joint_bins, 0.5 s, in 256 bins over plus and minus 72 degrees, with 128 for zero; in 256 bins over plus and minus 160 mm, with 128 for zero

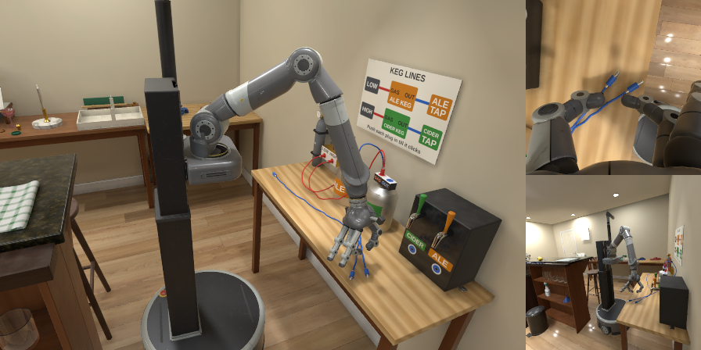R joints 24 49 -12 105 -20 12 151, 531 -382 853, 13 -32 -94, -98 -21 -6, 24, tips 0 -25 157, 30 125 157, 0 23 160, -30 125 157. Torso joints 835. Base. Camera -102 -1112 1610, 28 84 -47, 95 -30 4

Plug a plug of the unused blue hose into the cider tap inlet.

126 130 126 117 137 159 135 41 128 128 128 128 128 128 128 128 128 128 128 128 128 128 128 128
